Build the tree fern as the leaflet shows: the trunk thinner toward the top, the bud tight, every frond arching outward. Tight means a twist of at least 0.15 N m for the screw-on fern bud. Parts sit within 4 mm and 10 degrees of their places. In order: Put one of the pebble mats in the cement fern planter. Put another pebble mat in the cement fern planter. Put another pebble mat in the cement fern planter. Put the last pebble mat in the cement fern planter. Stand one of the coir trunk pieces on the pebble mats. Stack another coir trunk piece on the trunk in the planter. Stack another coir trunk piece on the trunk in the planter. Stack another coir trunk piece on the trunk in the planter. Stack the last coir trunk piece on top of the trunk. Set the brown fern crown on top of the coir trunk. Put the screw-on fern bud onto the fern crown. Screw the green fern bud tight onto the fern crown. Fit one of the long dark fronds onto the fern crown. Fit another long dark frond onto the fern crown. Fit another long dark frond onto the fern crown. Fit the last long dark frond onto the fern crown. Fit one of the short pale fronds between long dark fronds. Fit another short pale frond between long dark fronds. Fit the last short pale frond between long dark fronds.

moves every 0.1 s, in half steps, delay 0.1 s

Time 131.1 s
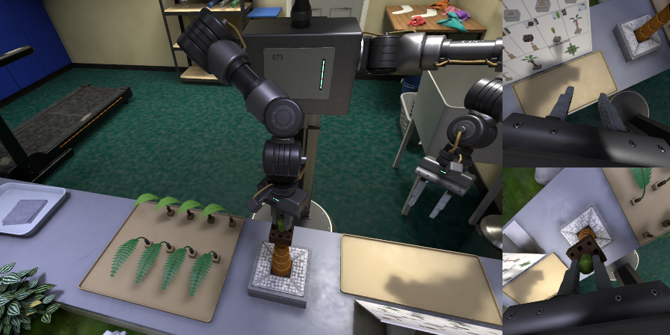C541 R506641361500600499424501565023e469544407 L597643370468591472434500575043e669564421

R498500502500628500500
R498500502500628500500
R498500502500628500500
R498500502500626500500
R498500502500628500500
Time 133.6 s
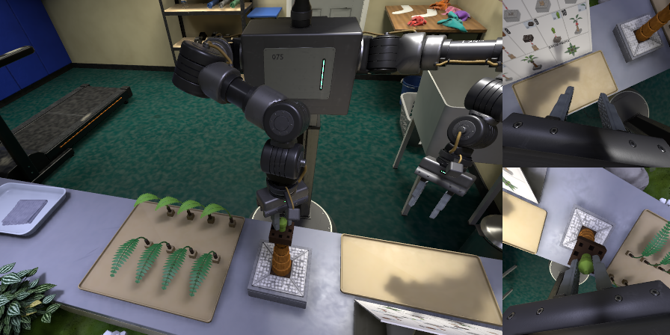C541 R506641361501600500402500480023e463555403 L596643370468591472434500575043e669564420

hold
R496500502500502500500
hold
hold
R496500502500498500510
hold
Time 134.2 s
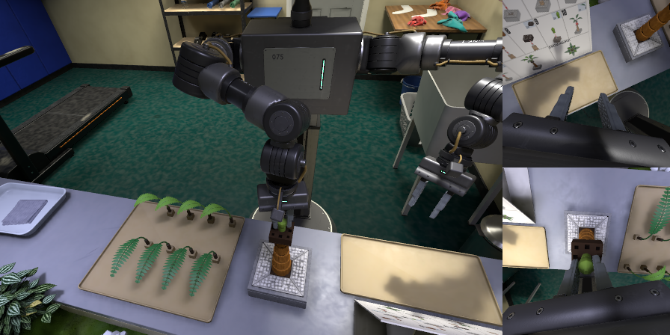C541 R506641361501600500400501495023e463556402 L597643370468591472434500575043e669564420

hold
hold
R502500502500492500500
R502500500500452500500
R502500500500406500500
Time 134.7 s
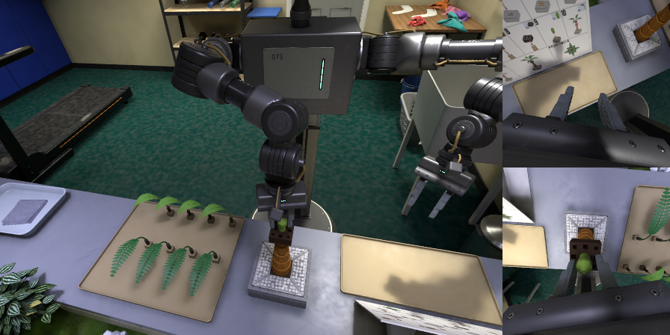C541 R506641361500600500400500491033e463555403 L596643370468591472434500575043e669564420

R500498500500378500500e513466511
R500500502500372500500
R498498502500374500500
R500500502500374500500
R500500500500372500500
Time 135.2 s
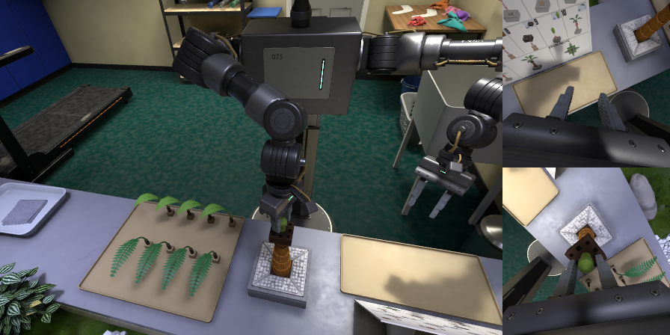C541 R506641361500600500455501410033e466548405 L596643370468591472434500575043e669564420

R500500500500374500500e511484507
R498498500500374500500e506492503
R500498500500370500500e502500500
R500500500500370500500e500502500
R500500500500370500500e500504498
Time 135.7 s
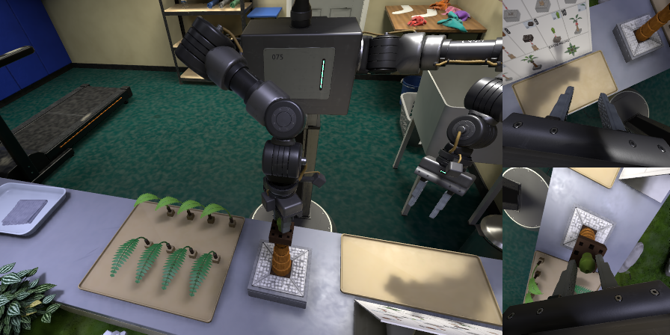C541 R506641361500600501558501419033e468546406 L596643370468591472434500575043e669564420

R500500500500374500500
R500500500500374500500e500496502
R500500500500372500500e498502500
R498500500500372500500e494504499
R498498498500374500500e496500500
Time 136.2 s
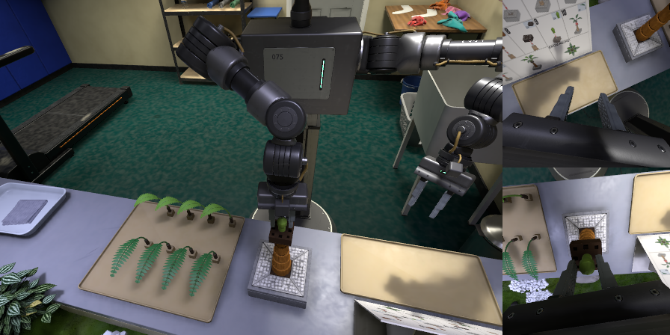C541 R506641361499600500599501513033e468546406 L596643370468591472434500575043e669564420

R500500500500372500500e498498500
R500500500500372500500e498498500
R500500502500372500500e498498500
R500500500500372500500e498500500
R500500500500374500500e500496502
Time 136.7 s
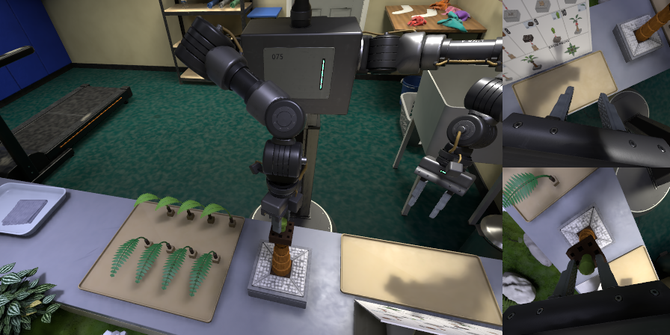C541 R506641361499600499535501594033e467546406 L596643370468591472434500575043e669564420

R500500500500372500500e500498500
R500498502502372500500e498500500
R500500502502372500500
R500500500500380500500
R500500500500420500500
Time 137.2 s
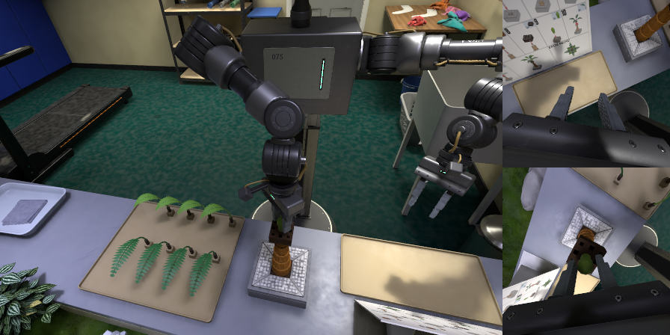C541 R506641361500600500434500575033e468544407 L596643370468591472434500575043e669564420

hold
hold
hold
R498500500500500500467
hold
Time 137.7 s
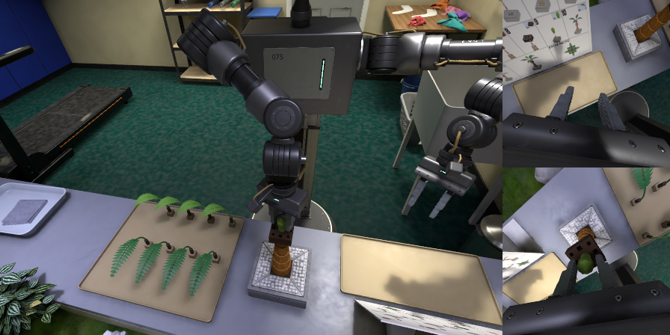C541 R506641361500600500417500556033e469543407 L596643370468591472434500575043e669564420

hold
hold
R498500502500510500500
R498500502500550500500
R498500502500594500500
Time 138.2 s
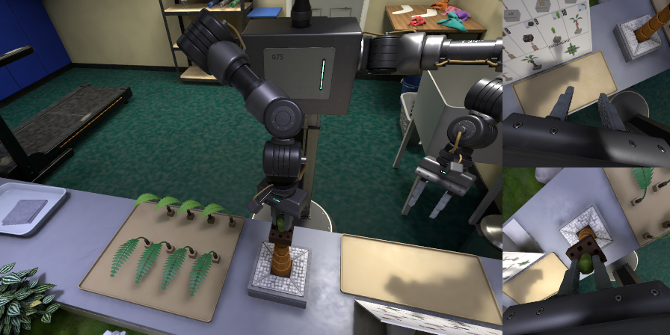C541 R506641361501600500420501560023e469544407 L596643370468591472434500575043e669564420

R498500502500620500500
R498500502500628500500
R498500502500626500500
R496500502500630500500
R496500502500628500500
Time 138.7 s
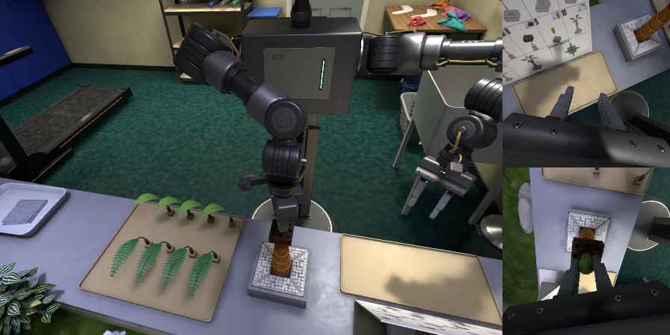C541 R506641361500600499508501600023e465551404 L596643370468591472434500575043e669564420

R496500502500628500500
R496500502500628500500e495518494
R496500502500628500500e500506498
R496500502500628500500e502498500
R496500502500628500500e500500500
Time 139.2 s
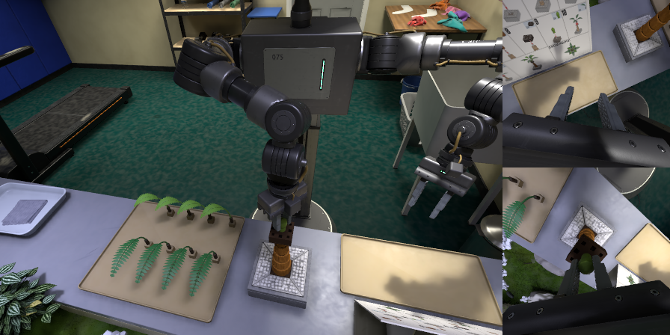C541 R506642361499600500592501539023e464554403 L597643370468591472434500575043e669564420

R496500502500628500500e502498500
R496500502500628500500e502498500
R496500502500628500500e500500500
R496500502500628500500e500500500
R496500502500630500500e498498500
